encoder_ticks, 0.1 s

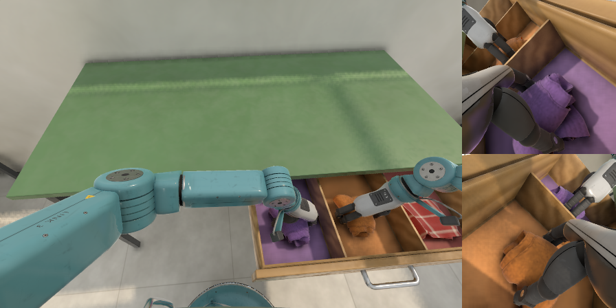R joints 77 73 -107 96 115 -45 -92, 364 -370 700, 1 -14 -99, -8 99 -14, 80, tips 15 -1 125, 21 94 126, 4 94 125. L joints 61 -6 -91 77 51 -55 0, 348 -171 700, -1 14 -99, -8 99 14, 80, tips 15 1 124, 22 -94 125, 4 -94 125. Torso joints 244. Base. Head 0 54. Camera 167 0 1288, 58 0 -81, 0 -100 0
2919,2879,826,3137,3355,1531,998,80,15,-1,125,21,94,126,4,94,125,2740,1979,1008,2924,2625,1419,2053,80,15,1,124,22,-94,125,4,-94,125,244,0,0,2048,2048,2666

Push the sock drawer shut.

2936,2898,833,3162,3343,1512,1018,80,15,-1,125,21,94,126,4,94,125,2752,1983,1017,2951,2628,1397,2066,80,15,1,124,22,-94,125,4,-94,125,244,0,0,2048,2048,2666
